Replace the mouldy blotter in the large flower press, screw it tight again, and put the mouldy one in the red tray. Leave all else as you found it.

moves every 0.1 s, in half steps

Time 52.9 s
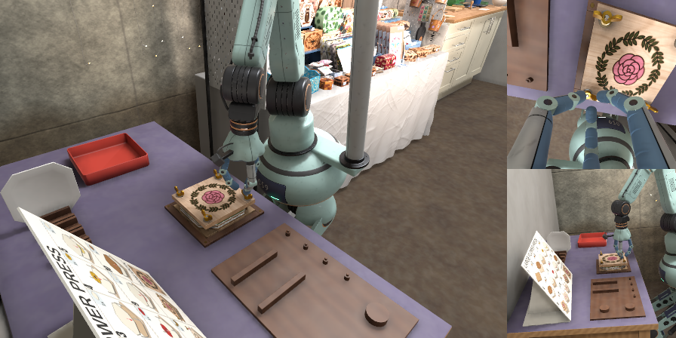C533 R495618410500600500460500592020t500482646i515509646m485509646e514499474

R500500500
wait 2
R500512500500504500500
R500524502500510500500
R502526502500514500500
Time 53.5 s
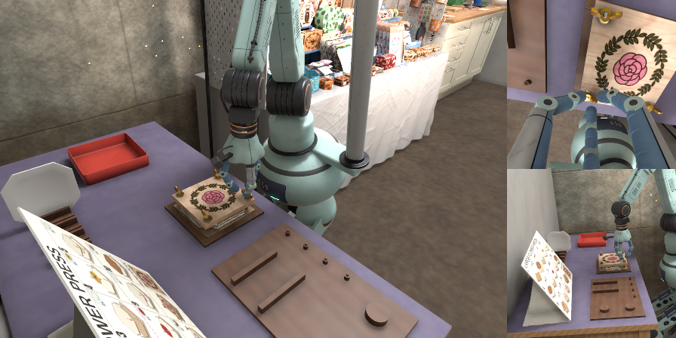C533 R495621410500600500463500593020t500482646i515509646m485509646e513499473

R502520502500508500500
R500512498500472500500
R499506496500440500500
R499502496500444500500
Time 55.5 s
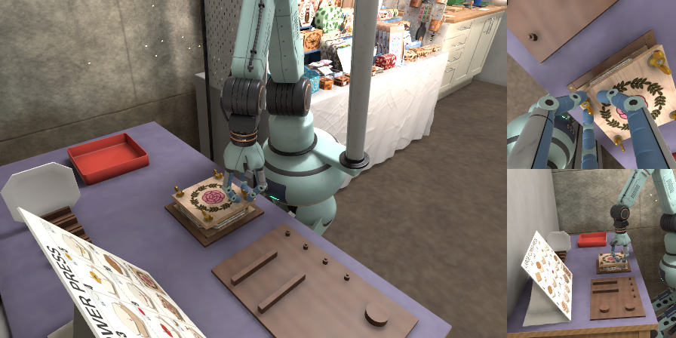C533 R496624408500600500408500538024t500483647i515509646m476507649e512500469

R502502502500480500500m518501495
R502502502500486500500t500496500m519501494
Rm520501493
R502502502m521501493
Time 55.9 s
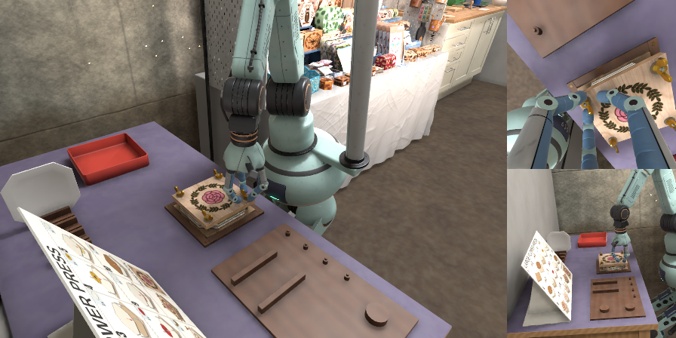C533 R496624408500600500405500530023t500483646i515509646m478507648e512500469

Rt500496501m522501492
R502502502500494500500t500501500i496498499m515500495
R504502503500482500500t500506497i490494495m518496493
R503500504500468500500t500511495i485491491m523493489
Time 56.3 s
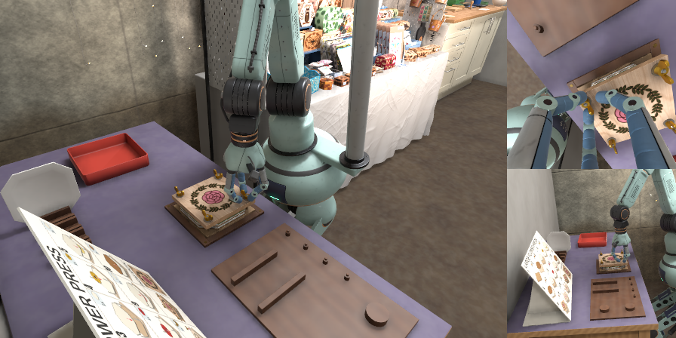C533 R496624408500600501403500525019t500484645i512507645m478507648e512500468

R503500504498460500500
R503500504498456500500t500508497i495497497m521493491
R502500500500456500500t500504499i500500501m513495494
R502500498500456500500t500501500i504502503m507497497
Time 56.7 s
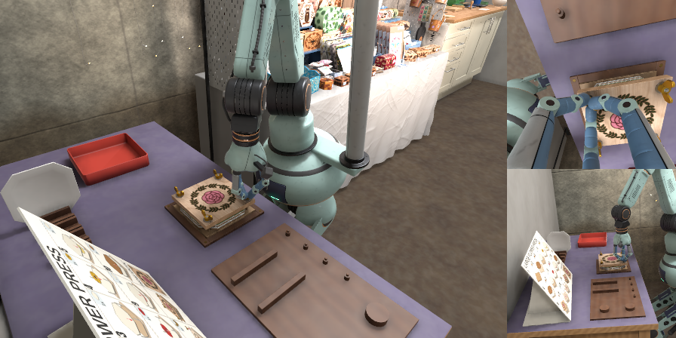C533 R497624408500600500400500495003t500489643i503502640m487506645e512500469

R502500498500458500500t500499501i506503504m504498498
R502500500500456500500t500497501i507504504m503499499
R502500500500454500500t500497501i506504503m502500499
R504502501500452500500t500496502i505503503
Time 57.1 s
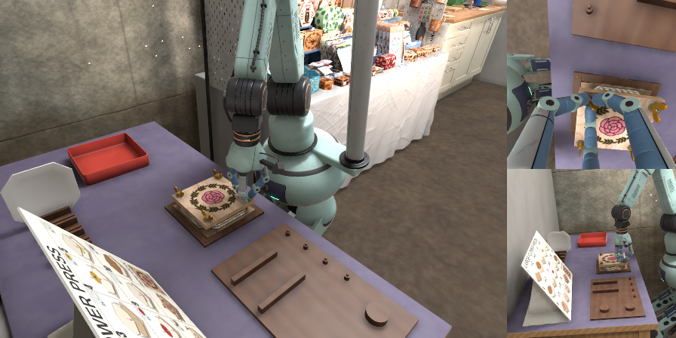C533 R497624408500600500407500463010t500487644i509505644m485506646e512500469

R504502501500448500500m502501500
R504500501500444500500t500496502i503501501m501502500
R504500503500434500500
R506502503500422500500
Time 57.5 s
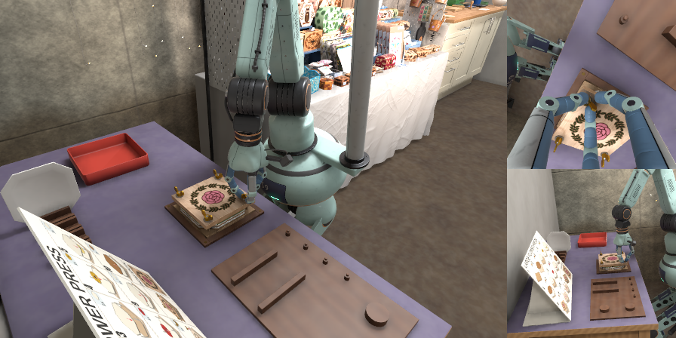C533 R498624408500600500431500428015t500486645i513507645m484507646e513500469

R506502503502406500500i501501501
R505502505502392500500
R505500507500384500500
R503500506500380500500m501501500
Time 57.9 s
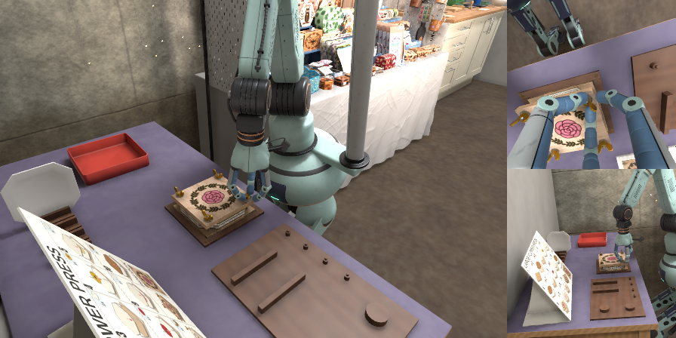C533 R500624409500600500502500400016t500485645i514508646m484507646e513500470

R501502508500384500500t500497501
R499500508500382500500
R497500508500382500500
R495502507500382500500
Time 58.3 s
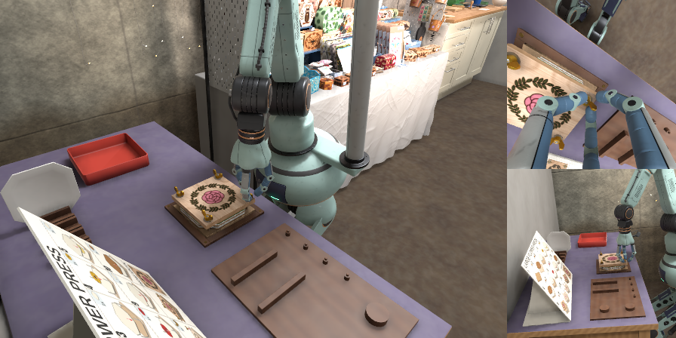C533 R500624411500600500577500436017t500484645i514508646m484508646e513500472

R493500505500382500500
R493500505500382500500
R492500503500382500500
R492500501500382500500
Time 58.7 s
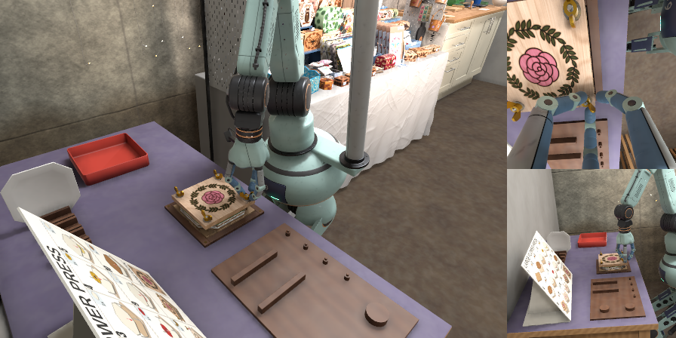C533 R498624412501600500598499519019t500484645i514508646m482508647e513499472

R492500499500384502500m504500499
R492500499500390502500
R494500499502424500500
R498500498500464500500
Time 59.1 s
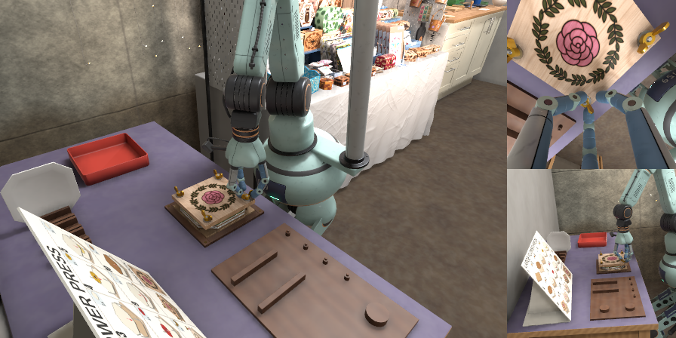C533 R496624412500600500560500580021t500484646i514508646m478506648e513499472

R503502496500488500500t500500501i499500499
hold
Rm509501498
Rt500499500m508501498
R504502499500502500500i501500500m507500498
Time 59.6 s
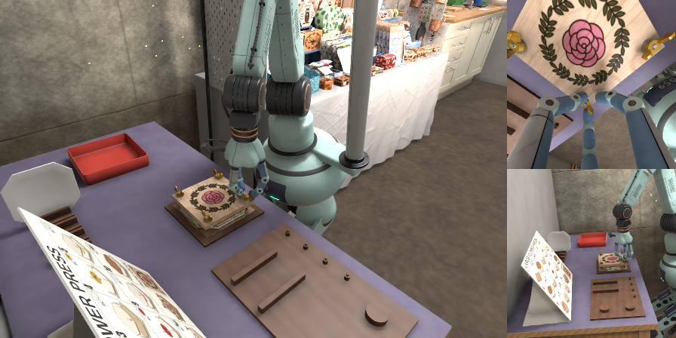C533 R496624412500600500556500583020t500485646i513508645m478507648e513499472

R506502499500516500500t500497500i502501500m506501498
R506502499500532500500t500495501i505502501m503502499
R506500499500548500500t500493501i506503501m501503499
R506498499500560500500m500504499
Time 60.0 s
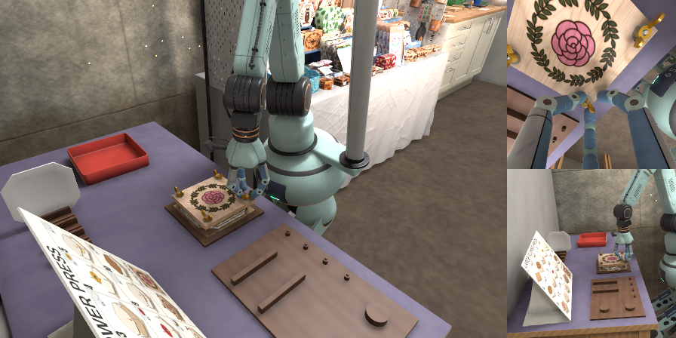C533 R497624412501600500573500569023t500481646i517510646m480508647e513499472

R504490499500580500500t500494501m500504500
R502480500500598500500t500501500i499500500m502501500
R500474500500608500500t500509497i490494496m511495496
R500476500500610500500t500505500i496498500m504498500
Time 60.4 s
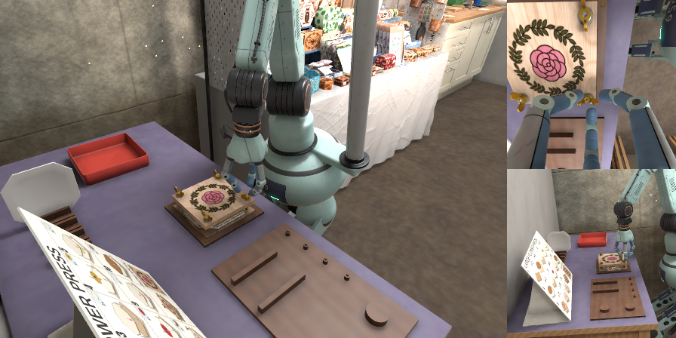C533 R498620412500600499600500507024t500480646i517510646m483510646e514499475

R496486499500610500500t500508497i490494495m510494495
R490496501500610500500t500516492i480488487m520488487
R480500501500608498500t500503498i496498498m504497498
R472500500500610500500t500494503i508505505m492505505
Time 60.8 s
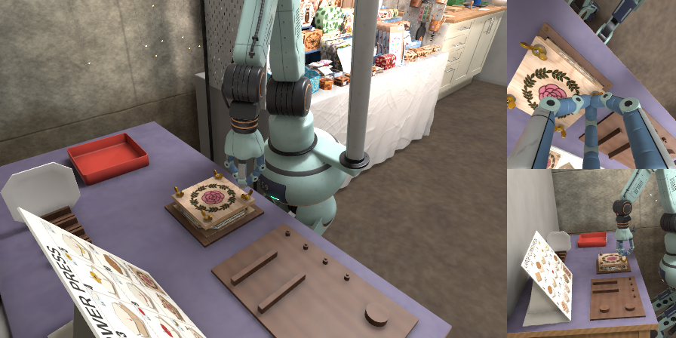C533 R495618412500600500573500432000t500491642i506502640m494502641e515499476

R464500501500608500500
R457500502500610500500
R449500501500610500500
R445500501500608500500t500499501
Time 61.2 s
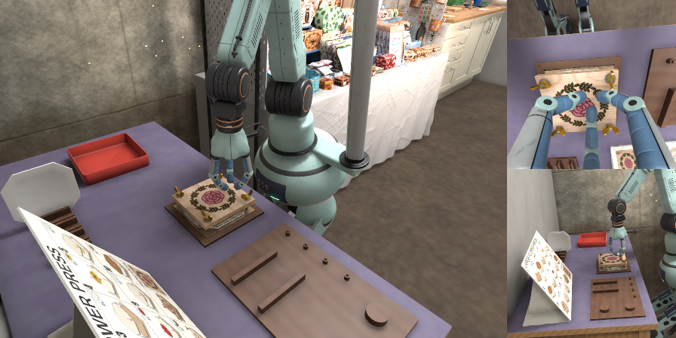C533 R486618412500600500501500400019t500483646i515509646m485509646e513499474

R443500502500608502500
R441500502500608502500
R441500502500608500500
R439500500500608500500
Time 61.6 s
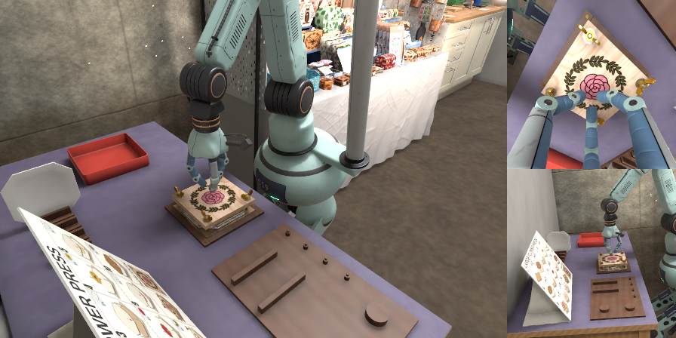C533 R473618413501600500428500431020t500482647i515509646m485509646e510500470

R443500500500608502500
R445500501500610502500
R449500503500610502500
R453500502500608502500
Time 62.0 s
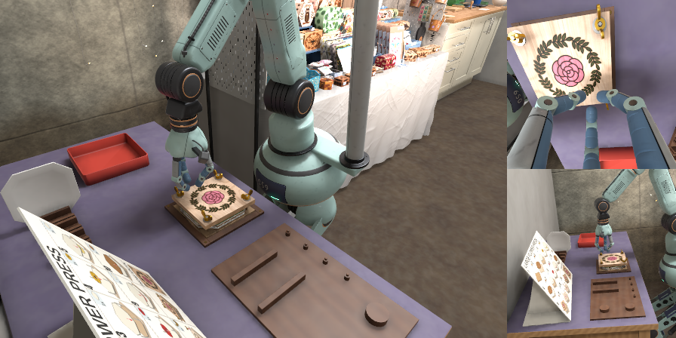C533 R461618413500600500400500504020t500482647i515509646m485509646e506502466

R460500501500610502500
R468500500500610500500
R478500501500610500500
R486500500500602502500
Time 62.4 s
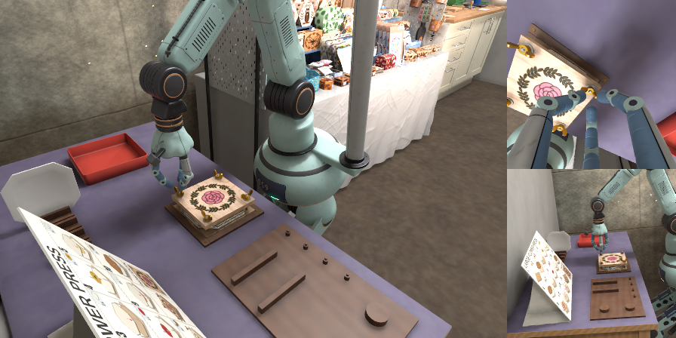C533 R455618413501600500428500569020t500482647i515509646m485509646e503504464

R494500501500562502500
R498500500500522502500
R500500500
hold
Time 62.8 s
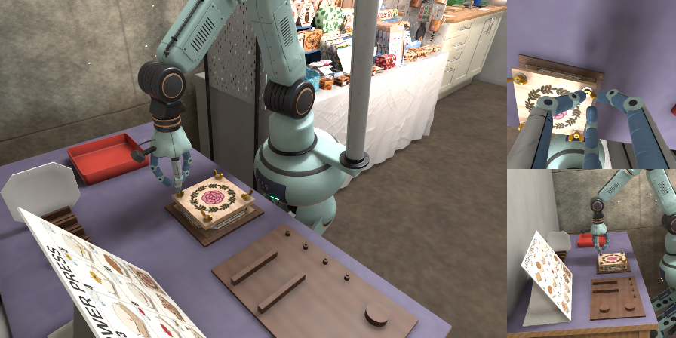C533 R453618413500600500459500591020t500482647i515509646m485509646e503504464

hold
hold
R500512498
R498522498500502498500
R496524497
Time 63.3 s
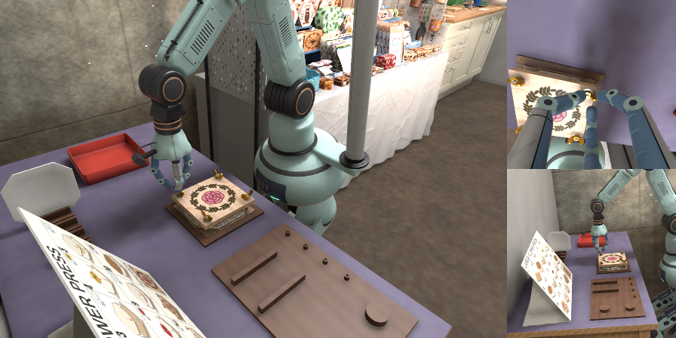C533 R453621413500600500460500592020t500482647i515509646m485509646e501505463

R497520496500496500500
R499512496500466500500
R501506494500438500500
R501502496500444500500
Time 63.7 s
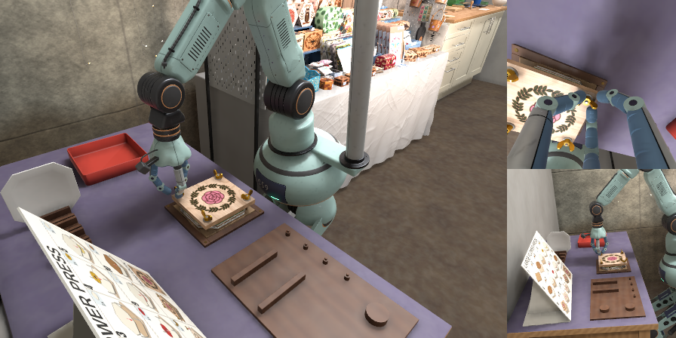C533 R453624412500600500440500580020t500482647i515509646m485509646e500506461

R500502498500464500500
R500500498500478500500
R500500498500480500500
R500500498500482500500m501500500
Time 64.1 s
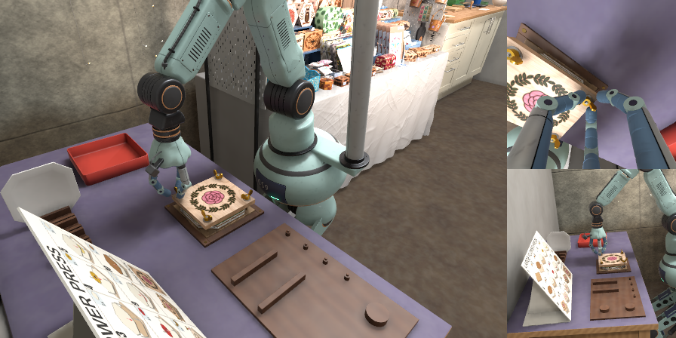C533 R453624412500600500425500567020t500482647i515509646m483509647e500506461

R500500498500482500500
R501500496500482500500
R501500496500482500500m502500499
R500500498500482500500t500501499m503500499
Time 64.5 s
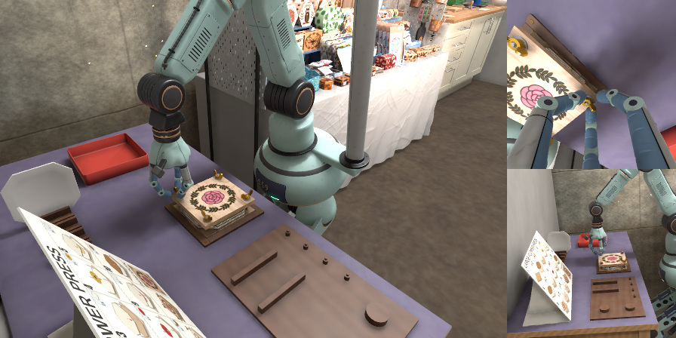C533 R453624411500600500416500554021t500482647i515509646m482509647e500506460

R500502498500480500500
R500502498500480500500m504499499
R500500498500482500500
R500500498500482500500m505499499
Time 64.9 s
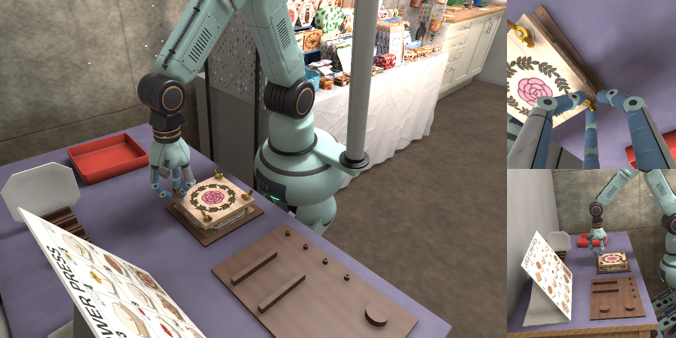C533 R453624411500600501409500542020t500482646i515509646m483509647e500506460

R500500498500482500500
R500500498500480500500
R502500498500480500500m506500498
R502500498500482500500t500500501m507500498
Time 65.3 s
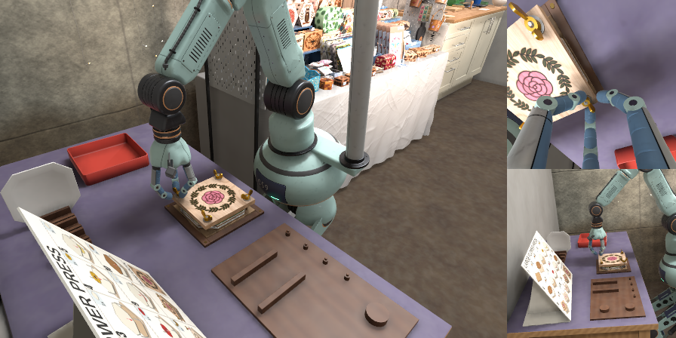C533 R453624410500600501404499529021t500483646i515509646m481508648e500506460

R502500498500482500500m509500497
Rt500499501m510500497
R500502502m512500496
R500502502498498498500t500498500m513500496
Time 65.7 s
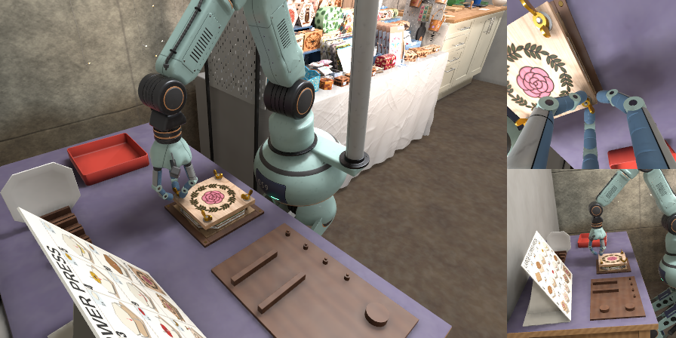C533 R453624410499600501402499521022t500483647i515509646m479509648e500506460

Rm514501495
R500502502500498500500t500498500m515501495
Rm512500496
hold
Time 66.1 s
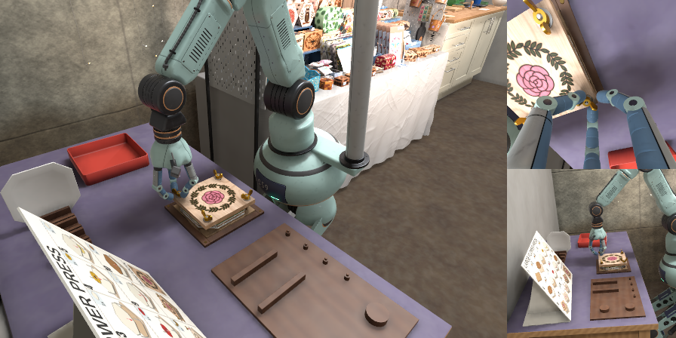C533 R454624411500600500402500521019t500481647i515509646m487510646e500506460

Rt500501500m507499497
R500498498500488500500m505499498
R502498500500474500500
R502498498500460500500m504499498
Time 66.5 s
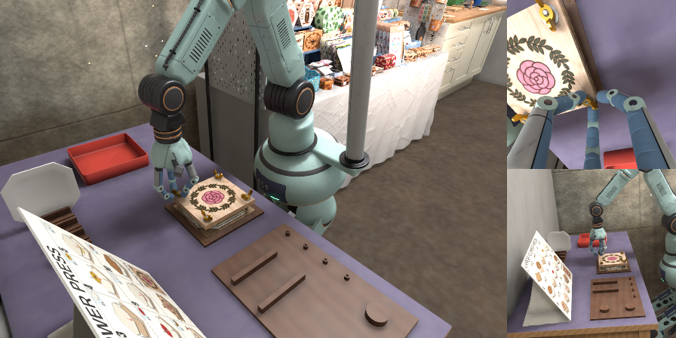C533 R454624411500600501401500511018t500482647i515509646m489510645e500506460

R502498498498450500500m503498499
R504498497500438500500m502498499
R506498497500430500500m502498499
R506500499500422500500m501498499
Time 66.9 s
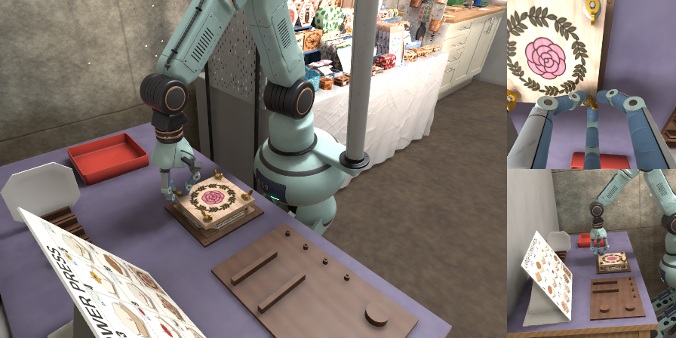C533 R455624410500600500405500468019t500482647i515509646m487510646e500506461

R506500501500412500500
R508500501500404500500m501498499
R508500503500394500500
R507500505502386500500m501498499
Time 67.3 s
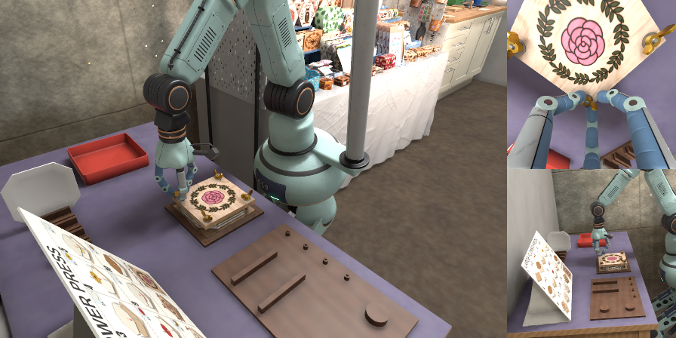C533 R456624410500600500441500419019t500482647i515509646m486509646e501505461

R507500505502386500500
R505500507500382500500
R503500508500382500500
R501500510502382500500m502499499
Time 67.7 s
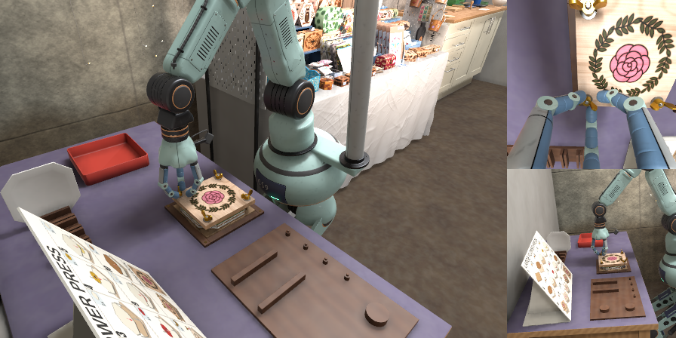C533 R457624412500600499533500405019t500482647i515509646m485509646e502504462

R499500510502382500500
R497500508502382498500t500499500
R495500507500382500500
R493500507500384500500m501499500
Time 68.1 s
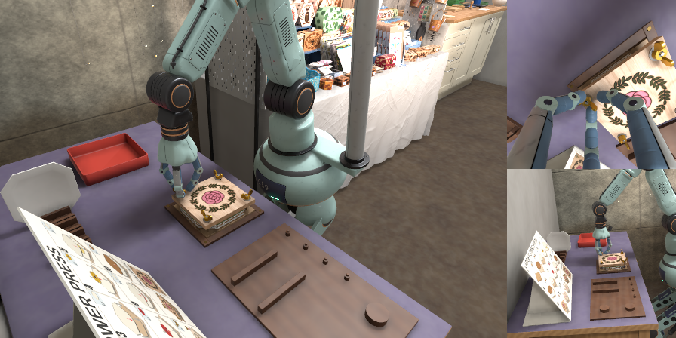C533 R457624414500600500593500465019t500482646i515509646m485509646e502504463

R493498505500382500500
R494500503502388500500
R494500501502402500500
R494500499500434500500
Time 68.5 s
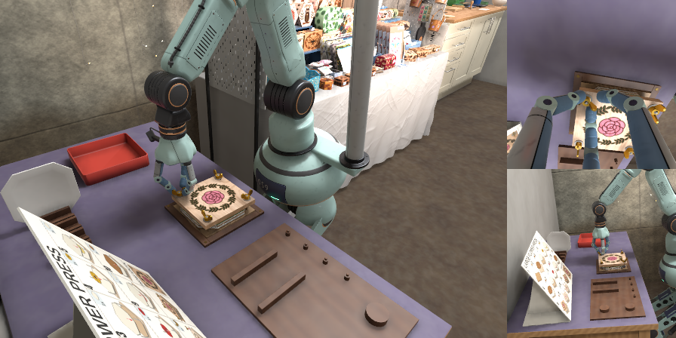C533 R455624415500600500590500543020t500481647i515509646m484508647e502504463

R498500500500470500500
Rt500501500m502500499
R500500500
R500500500500502500500
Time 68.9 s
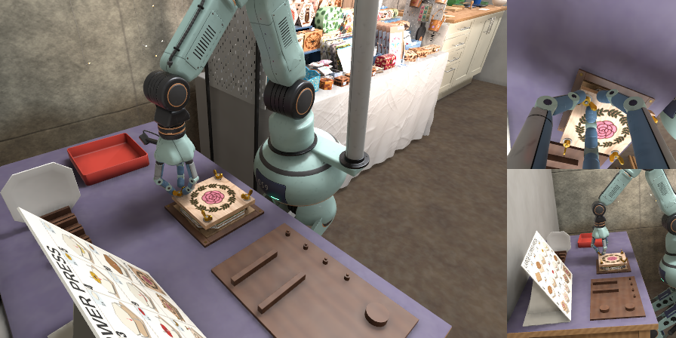C533 R455624415500600500584500554020t500482647i515509646m484508646e501504463

R502500500498524500500
R504500499498554500500
R504492501500582500500
R502482500500600500500m499500500
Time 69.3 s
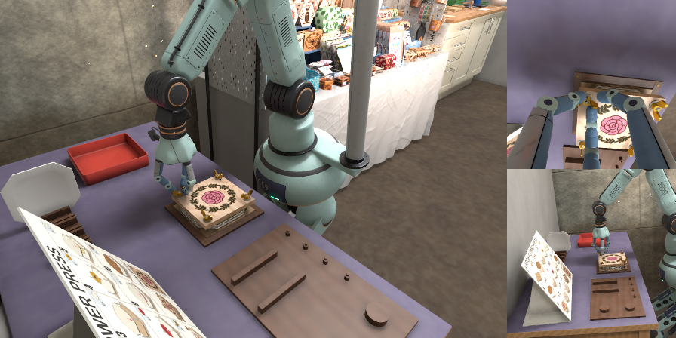C533 R456623415500600500598500521019t500482647i515509646m486508646e502504463

R500476500500608500500
R500476500500612500500m499501501
R502484502500612500500
R504492503500612500500
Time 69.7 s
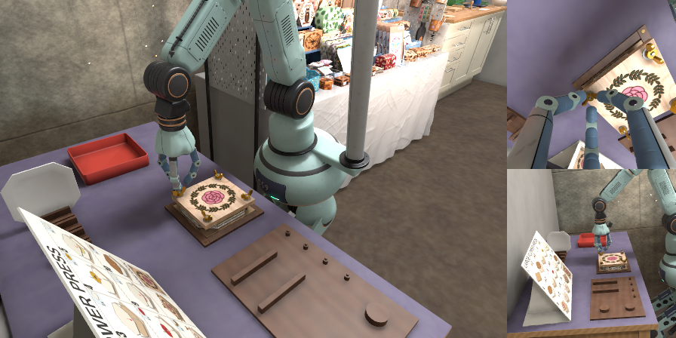C533 R456619415500600500582500443020t500482647i515509646m485509647e504503466

R509498507500614500500
R515500512500614500500
R520500517500614500500
R523500521500614500500
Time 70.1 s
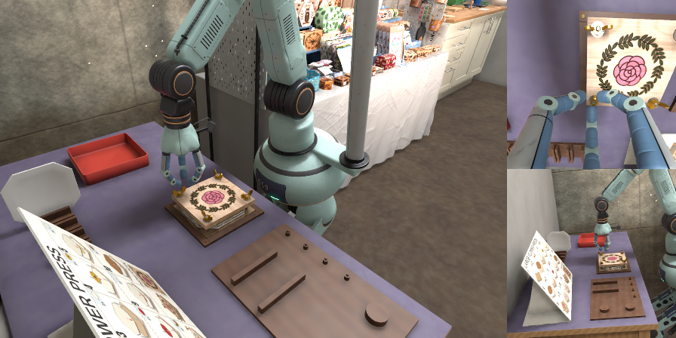C533 R459618417500600500512500401020t500482647i515509646m485509647e506502468

R525500524498614500500
R527500524498612500500
R529500526500612500500
R531502526500614500500
